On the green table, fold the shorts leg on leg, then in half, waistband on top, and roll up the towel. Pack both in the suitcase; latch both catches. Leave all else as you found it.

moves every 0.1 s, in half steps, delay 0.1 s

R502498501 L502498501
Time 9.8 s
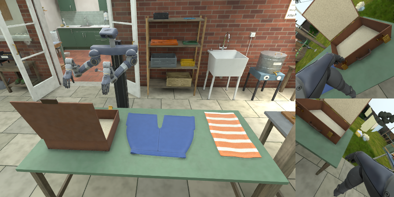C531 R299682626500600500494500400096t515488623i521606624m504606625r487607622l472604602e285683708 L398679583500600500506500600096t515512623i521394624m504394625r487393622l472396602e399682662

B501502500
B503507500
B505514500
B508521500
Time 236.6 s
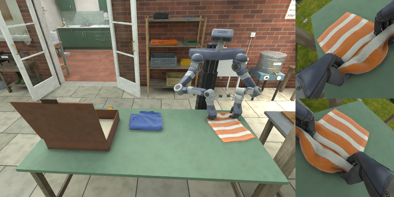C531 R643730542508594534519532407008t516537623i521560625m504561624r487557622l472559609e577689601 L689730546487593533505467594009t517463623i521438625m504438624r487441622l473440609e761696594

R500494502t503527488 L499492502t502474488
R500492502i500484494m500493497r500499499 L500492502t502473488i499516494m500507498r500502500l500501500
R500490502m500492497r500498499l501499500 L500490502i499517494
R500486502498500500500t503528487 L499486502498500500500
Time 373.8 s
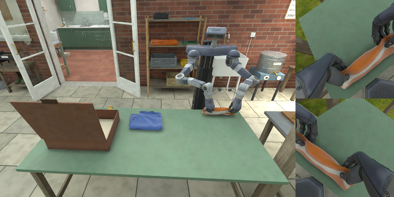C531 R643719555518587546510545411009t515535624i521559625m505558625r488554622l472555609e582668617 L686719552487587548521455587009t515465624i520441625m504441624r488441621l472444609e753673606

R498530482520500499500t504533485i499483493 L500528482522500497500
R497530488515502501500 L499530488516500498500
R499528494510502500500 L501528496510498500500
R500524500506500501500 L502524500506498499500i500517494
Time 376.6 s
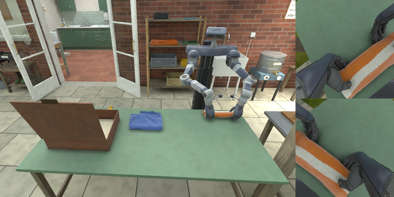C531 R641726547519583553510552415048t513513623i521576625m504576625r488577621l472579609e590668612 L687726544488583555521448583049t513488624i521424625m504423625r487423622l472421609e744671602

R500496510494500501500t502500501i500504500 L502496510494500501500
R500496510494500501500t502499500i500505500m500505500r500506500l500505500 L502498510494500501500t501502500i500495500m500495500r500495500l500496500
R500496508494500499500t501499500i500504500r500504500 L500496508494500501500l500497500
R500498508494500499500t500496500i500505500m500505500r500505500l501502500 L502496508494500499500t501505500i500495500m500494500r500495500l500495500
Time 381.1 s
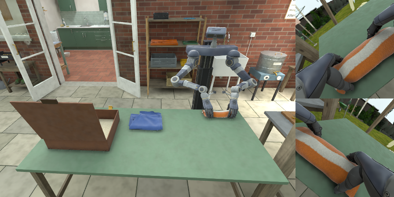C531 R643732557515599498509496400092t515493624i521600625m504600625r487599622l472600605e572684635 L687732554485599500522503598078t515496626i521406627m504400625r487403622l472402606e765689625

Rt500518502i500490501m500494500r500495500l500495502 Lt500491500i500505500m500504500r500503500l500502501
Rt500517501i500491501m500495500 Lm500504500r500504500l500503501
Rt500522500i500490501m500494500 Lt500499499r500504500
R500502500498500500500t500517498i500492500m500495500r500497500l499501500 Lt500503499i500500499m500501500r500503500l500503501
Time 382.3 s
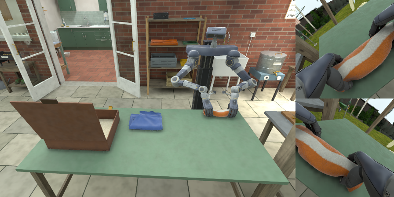C531 R643732557515599497509496400041t516522624i521577625m504579625r487579622l472581610e572684635 L687732554485599500522504598063t516490625i521413625m504410625r487414622l472411609e765689625

Rt499481500m500509500r500509499 Lt500505500
Rt500486499
Rt500490498
Rt500494499i500498501m500499500r500499500l500499501 Lt500501500m500501500l500502501
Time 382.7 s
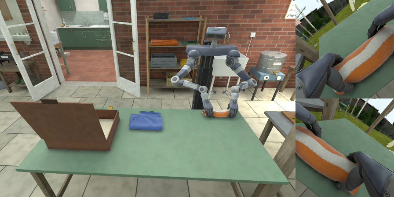C531 R643732557515599498509496400074t515501624i521590625m504590626r487590622l472591608e572684635 L687732554485599499522504597071t515496625i521410625m504410625r487409622l472408608e765690625

Rt500505500i500498500m500497499r500497500 Li500501500r500506500l500505501
Rt500508501m500497500 Lt500488500i500506500m500503500
R500498502i500499500m500498500 Lt501476498i500512500m500506499
Rt500508501i500497500m500498500r500494500l500495500 Lt502469496i500516499m500509499r500503500l500501500
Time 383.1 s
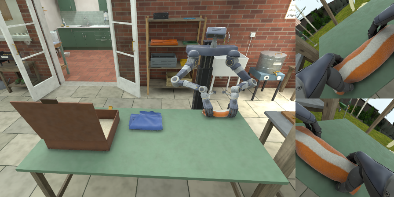C531 R643732557515599497509496400070t515502624i521588625m504588625r487588621l472589609e572684635 L687732554485599499522504597064t515492625i521414625m504412625r487414622l472413609e765690625

Rt501517500i500491500m500495499r500494500l500495500 Lt502473494i500517498m500512498r500507500l500506500
Rt501528497i500485499m500492499l500496499 Lt501486497i500513498m500512499r500512500l500512500
Rt502530495i500483498m500490499r500496500l500498498 L500500502t499498500m500510500r500513500l500513500
Rt501519496i500487498m500489499r500491500l499495499 Lt499504502i500504500r500511500l500509500
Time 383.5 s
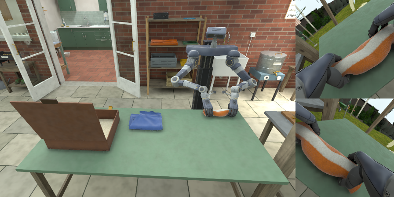C531 R643732557515599497509496400041t516523624i521577625m504581624r488582622l473582611e572684635 L687732554485599499522504597023t517466621i521430624m504426624r487424622l472422609e765690625

Rt500507498i500494499m500493499r500493500l499497500 Lt499506502i500501501m500502501r500505500
Rt499495501i500500501m500497500l500497500 Lt499506501i500499501m500499501r500501500l500499500
Rt498484503i500508501m500504501r500503500l500502499 Lt499513501i500491501m500493501r500492500l500492500
Rt498487503i500505501m500502502r500501500l500500499 Lt499508501i500494501m500496501r500494500l500495500
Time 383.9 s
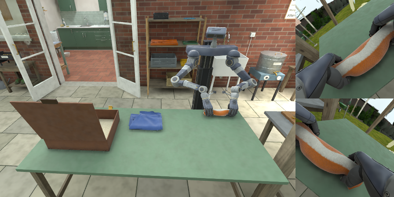C531 R643732557515599497509496400027t516530622i521571625m504573624r488575622l472578610e572684635 L687732554485599499522504597030t516474623i521430625m504428625r487430622l472427609e765690625

Rt499488502i500505501m500502501r500501500l500501500 Lt499508501i500494500m500497500r500495499l500496500
R500498502t500498501i500501501r500499500l500499500 Lt500500501i500501500m500501500r500501499
R500498502498500500500t500503500i500499500r500494500l500494500 Lt500496500i500503500r500506500l500506500
Rt501510499i500496500m500498500 Lt501490499i500505500m500502500
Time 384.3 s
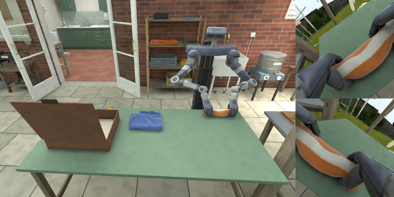C531 R643732557515599497509496400043t515519625i521576626m504576625r488576622l472578609e572684635 L687732554485599499522504597043t515482625i521424625m504424625r487425621l472422610e765690626

Rt501514498i500493499m500497500 L500498502498500500500t501486497i500507499m500503499
Rt501512498m500496500r500498500l500498500 Lt501490498m500503499r500503500l500503500
Rt500506498r500497500l500497500 Lt500496499i500503499r500503500l500503500
Rt500501500m500497500r500496500l500496500 Lt499501500m500501500
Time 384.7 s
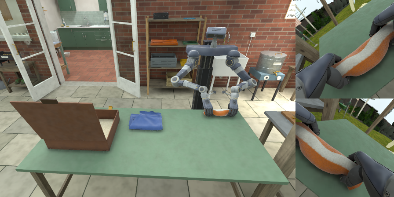C531 R643732557515599497509495401026t516531623i521571625m504573625r488571622l472573609e572684636 L687732554485599498522505597027t516471623i521430625m504427625r487430622l472429610e765690626

Rt499498501i500499500 Lt499503501i500499500
Rm500499500
Rm500499500r500498500l500498500 Lr500501500
Lt500501500
R500496502t500499500r500499500 L500496502
R500490502t500497500i500501500m500501500r500502500l500503500 L500492502t500502500i500499500r500498500l500498500
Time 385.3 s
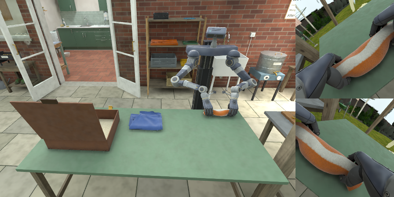C531 R643732557515599497509495401027t515528624i521570625m504571625r487566622l472568609e572684636 L687732554484599499522505597031t515475624i521429625m504428625r487432622l472431610e765690626

R500484502t500494500i500502500r500506500l501506500 L500484502t500503501m500500501r500496500l500495500
R500476502t500494500m500502500r500507500l501507500 L500474502i500499501r500495500l500495500
R500468502m500501500r500504500l500504500 L499468502t500502500
R500464502e493480489 L499464502e505480485
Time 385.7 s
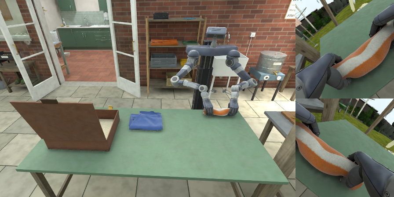C531 R643729557515599497509495401034t515523624i521572625m504572625r487571622l473573609e572683635 L687728554484599499522505597036t515478625i521428625m504428625r487429622l472427610e766689625

R500464502t499500500e493478489 L500464502i500501500
R500464502i500499500m500499500 L502466501t500499500r500501500
R500470502t500503500r500495500l500495500 L500470502m500501500l500501500
R500478502t501507499i500498500m500498499 L500478502t500498500
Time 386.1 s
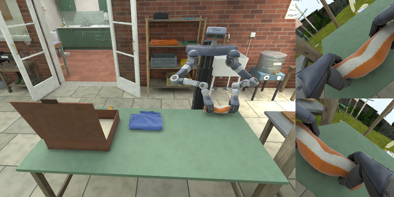C531 R643721557515599496509495401036t515521624i521572625m504572625r487573622l472575609e570679633 L687721554484599499522505597036t515479624i521428626m504428626r487427622l472426610e767685623

R500486502t501511498i500496499m500497499 L500488502
Rt501508499r500498500l501497500
Rt500503500i500498500r500498500
Rt500499500r500498500l500498500 L500498502
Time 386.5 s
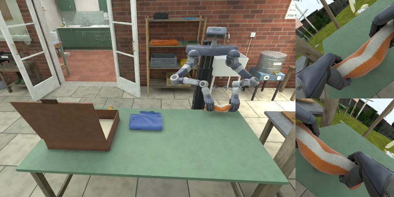C531 R643718557515599497509495401025t516529623i521569624m504569624r487568622l472570609e570677632 L687718554485599498522505597035t515478624i521428626m504429626r487428622l472426610e767684622

Rr500498500l500498500 Lt500499500
Rr500498500l500498500 Lt500497500i500503500m500502500r500502500l500502500
R500494502t500502500i500498500m500499500 L500494502t500494499i500504499m500502499r500507500l500506500
R503488503t500505499m500498500 L502488500500502500500t501487497i500508498m500504498l500507500
R505484505500502500500t500510498i500495499m500497500 L504482499t501481495i500511497m500506498r500506500
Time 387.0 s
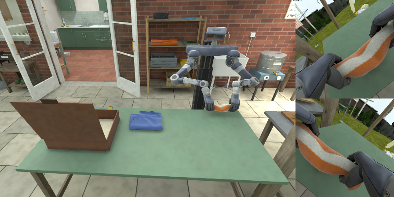C531 R643717557515599497509495401026t516528623i521569625m504568624r487565622l473567609e570677632 L687717554484599499522505597029t515475624i521431625m504430625r487432622l472430610e767684622

R507480504502504500500t500512498i500494499m500496500r500499500l500499500 L508480500502502500500
R513474503502504500500t500508499 L512476499502504500500t501490498l500502500
R519470504500506500500t500504500i500496500r500498500l500498500 L519470494500506500500t500496499i500504500m500502500r500503499l500502500
R528464506500508500500t500501500r500497500l500497500e517480469 L529462491500508500500t500499500i500502500l500503500
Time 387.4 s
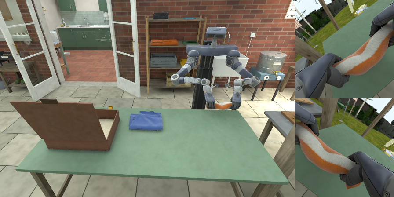C531 R646712557515599497506496400018t516533623i521566625m504566625r487564622l473566609e571676630 L689712553485599500525504597014t516465622i521436624m504435624r487436622l472434610e768681621

R538458505500510500500t500501500i500498500r500496500l500497500e525474459 L537458489500510500500t500501501m500501501r500503500
R548454503500512500500t500501500l500497500 L544454488500512500500t499502501i500501500l500502500
R554452504500512500500t500501500m500499500 L550452484502514501500t499502501r500502500e528466504
R557452505500512500500t499500500 L554452483502514501500r500502500l500502500
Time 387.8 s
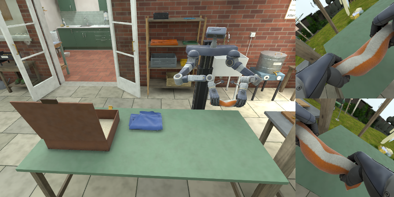C531 R653705558515599496499496400019t515531624i521566625m504565625r487561622l472563609e577671622 L696704551485599501532504595017t516468623i521436624m504435625r487438622l472437610e773676621

R557454505502514500500i500499500 L554454483500514500500i500501500
R557460505502514500500 L550460484500514500500t499500500r500502500
R557466505500514500500t500501500e559472462 L550466484502514500500
R555472506500514500500r500499500e560472466 L548472485502514500500
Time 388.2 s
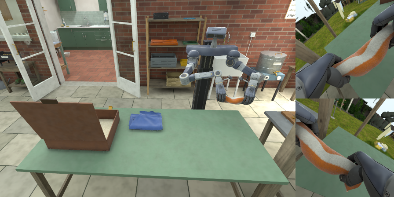C531 R668694558515599495487497401021t515529624i521566626m504565625r487561622l472562609e589666612 L709694546485599504543503590020t515470624i521436625m504436625r487440622l472438610e778670623

R555474506502514500500e563478471 L548474485501514498500t499500500
R557478505502514500500e568480474 L550476484501514498500
R559480505502514500500e571478477 L552478484502514500500i500500501
R559482507501514498500e568478482 L550482486502514500500
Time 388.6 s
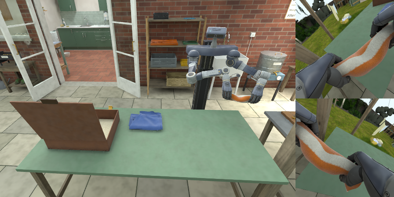C531 R681689559514599495476499403022t514529625i521566626m504565625r487560622l472562609e603660605 L721689542486599507553501585021t515472624i521436625m504436625r487440622l472438610e780666623

R557482505501514498500t501501500e569484488 L546482487501514498500t500499500
R546486504502512500500e558486493 L539486489501512498500r500501500l500501500
R538490505502510500500 L530488489502510500500i500502499m500501500
R530492503500508498500l500499500 L523490493502508500500
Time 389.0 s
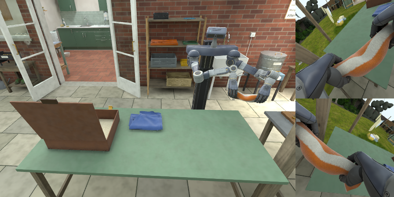C531 R693686560515599496467501406022t515528625i521566626m504564625r487560622l472562609e618656602 L731685539488599510561499579022t515472625i521435626m504436625r487441622l472439610e780662621

R523492503498506499500 L518494496500506498500
R517494502500504500500 L513494495500504498500
R513496503500504500500 L510494498500504500500
hold
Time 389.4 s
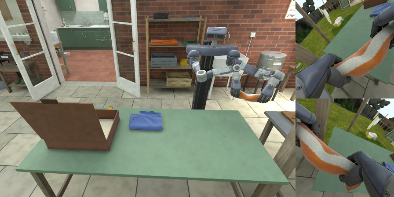C531 R698685560515599495463501407022t515528625i521566626m504564625r487560622l472561609e625654602 L735684537489599511564499577021t515472625i521436625m504436625r487441622l472439610e779660620

R500498502
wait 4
R497498503
hold
R497498503
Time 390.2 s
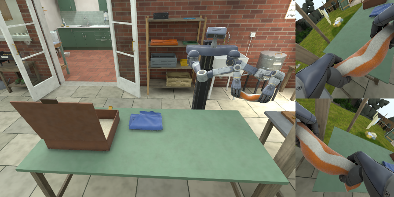C531 R699684560515599494462500408022t515528625i521566626m504564625r487560622l472561609e626654602 L736684537488599511565499576021t515472625i521436625m504436625r487441622l472439610e779660620

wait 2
B501499499
B503498497
L496498501 B508495493
B513492489
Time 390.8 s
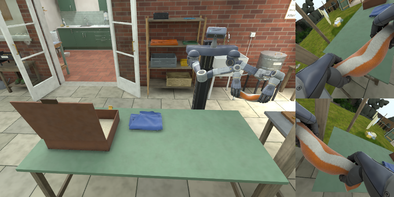C531 R698684560515599494462500408022t515528625i521566626m504564625r487560622l472561609e626654601 L735684537488599511565499576021t515472625i521436625m504436625r487441622l472439610e779660619

B517490485
B520487481
B524484478
B528482475
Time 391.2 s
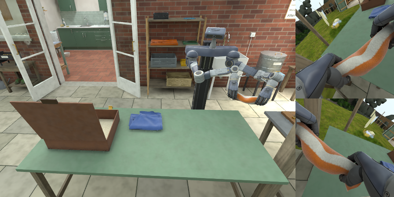C531 R687684551515599494457501410022t515528625i521566626m504564625r487560622l472561609e616654597 L722684527489599512568499573021t515472625i521436625m504436625r487441622l472439610e770660607

B532480471
B535477467
B539475465
B542473462
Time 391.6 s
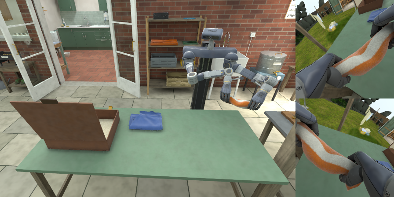C531 R664684538514599492449500414022t515528625i521566626m504564625r487560622l472561609e598654589 L698684510490599513575499567021t516472625i521436625m504436625r487441622l472439610e752660586

B544471460
B546469457
B548467455
B550466453
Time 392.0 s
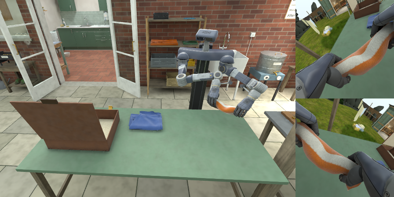C531 R630684522513599491439501421022t515528625i521566626m504564625r487560622l472561609e571654581 L660684490492599514582499557021t516472625i521436625m504436625r487441622l472439610e724660558

B552465452
B554464451
B555463450
B555463449
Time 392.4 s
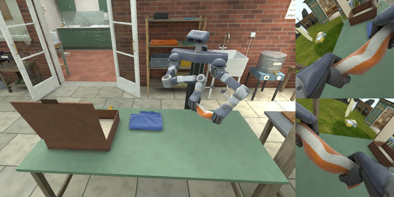C531 R587684509511599489428501431022t515528625i521566626m504564625r487560622l472561609e538654576 L612684473494599515590499544021t516472625i521436625m504436625r487441622l472439610e685660531

B555463448
B555462448
B555462449
B555463450
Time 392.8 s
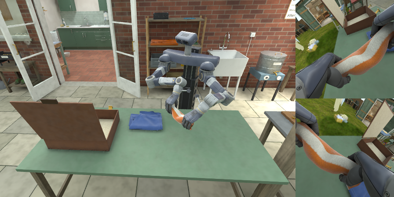C531 R540684502509599487418501443022t515528625i521566626m504564625r487560622l472561609e502654576 L559684462496599516596499529021t516472625i521436625m504436625r487441622l472439610e640660508

B554464450
B553465451
B551466453
B549467455
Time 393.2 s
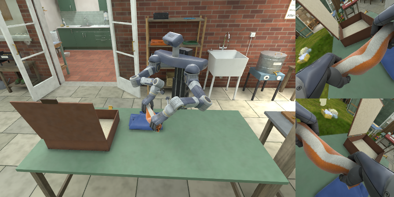C531 R493684502507599486410501457022t515528625i521566626m504564625r487560622l472561609e467654582 L505684461499599516599499513021t516472625i521436625m504436625r487441622l472439610e593660493

B547468456
B545470458
B542472461
B540474464
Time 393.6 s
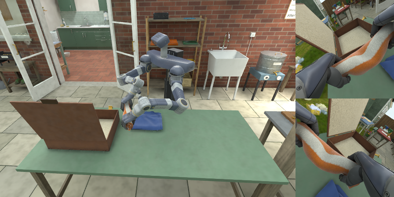C531 R457684508506599485405501468022t515528625i521566626m504564625r487560622l472561609e438654591 L464684465501599516600499501021t516472625i521436625m504436625r487441622l472439610e551660486

B537476467
L503498503 B533478470
B529481473
B526484476
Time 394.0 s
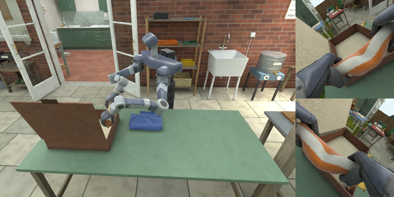C531 R422684518504599485402501480022t515528625i521566626m504564625r487560622l472561609e417654601 L424684474503599516599499489021t516472625i521436625m504436625r487441622l472439610e517660485

B522486480
B518488484
B514491487
B510494491
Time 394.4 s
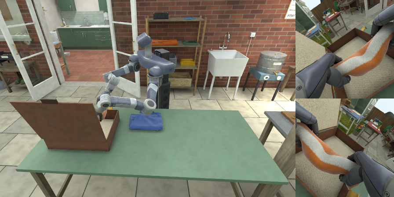C531 R404684525503599484401501486022t515528625i521566626m504564625r487560622l472561609e404654608 L404684481504599516599499483021t516472625i521436625m504436625r487441622l472439610e497660486

B506497495
hold
hold
hold
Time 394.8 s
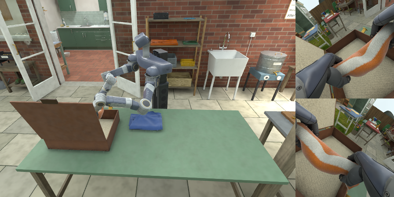C531 R399684527503599484401501488022t515528625i521566626m504564625r487560622l472561609e400654610 L398684484504599515598499481021t516472625i521436625m504436625r487441622l472439610e491660486

hold
hold
hold
hold
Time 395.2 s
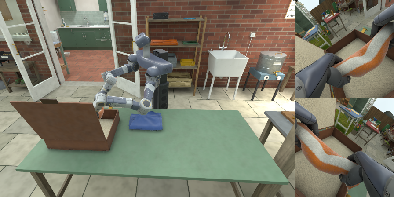C531 R400684527502599484401501488022t515528625i521566626m504564625r487560622l472561609e401654610 L398684484504599516598499481021t516472625i521436625m504436625r487441622l472439610e491660486

hold
hold
L501498504
hold
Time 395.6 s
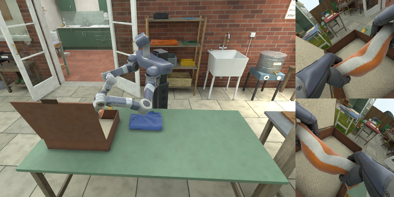C531 R400684527502599484401501488022t515528625i521566626m504564625r487560622l472561609e401654610 L398684484504599516598499481021t516472625i521436625m504436625r487441622l472439610e491660486

hold
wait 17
R493510497500500498500 L493508497500500498500
R486522493499502496500 L486520493500502498500
R484526493 L482526492500502498500
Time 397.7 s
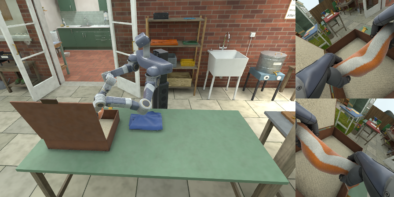C531 R399686526503599484401502488022t515528625i521566626m504564625r487560622l472561609e401655610 L397686483505599515598498481021t516472625i521436625m504436625r487441622l472439610e490660486

R486526493500502498500 L484526491499502496500
R488526494500502498500 L486526493
R490526494499502496500 L488526494500502498500
R491528496 L491526496
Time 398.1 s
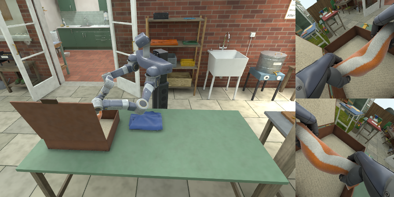C531 R395692524505599484401504490022t515528625i521566626m504564625r487560622l472561609e401658610 L393692480507599515598496479021t516472625i521436625m504436625r487441622l472439610e486661488

R493528497500500498500 L491526498500500498500
R496528499500502498500 L493530497
R498528499500502498500 L496530499500502498500
R498530500e502508500 L498530500
